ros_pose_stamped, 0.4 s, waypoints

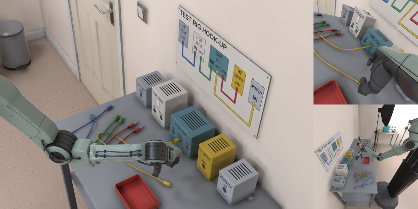R 577 -359 68, -4 8 -100, 93 37 0, 30, tips 21 23 132, 22 90 133, 8 52 89, -13 48 79. Base. Camera -99 -1202 1366, 45 59 -67, 80 -60 1
pose: {position: {x: 0.5772, y: -0.3587, z: 0.0683}, orientation: {x: -0.559, y: -0.828, z: -0.024, w: 0.040}}
gripper: {position: 0.0296}
thumb: {thumb_x: 0.0215, thumb_y: 0.0225, thumb_z: 0.1319}
index: {index_x: 0.0216, index_y: 0.0903, index_z: 0.1332}
middle: {middle_x: 0.0080, middle_y: 0.0522, middle_z: 0.0892}
ring: {ring_x: -0.0133, ring_y: 0.0483, ring_z: 0.0795}
base: {forward: 0.0000, left: 0.0000, turn_left: 0.000}

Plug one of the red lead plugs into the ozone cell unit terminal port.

pose: {position: {x: 0.5882, y: -0.2960, z: 0.0706}, orientation: {x: -0.742, y: -0.666, z: -0.054, w: 0.048}}
gripper: {position: 0.0452}
thumb: {thumb_x: 0.0209, thumb_y: 0.0120, thumb_z: 0.1481}
index: {index_x: 0.0201, index_y: 0.1009, index_z: 0.1500}
middle: {middle_x: 0.0080, middle_y: 0.0527, middle_z: 0.0886}
ring: {ring_x: -0.0133, ring_y: 0.0486, ring_z: 0.0795}
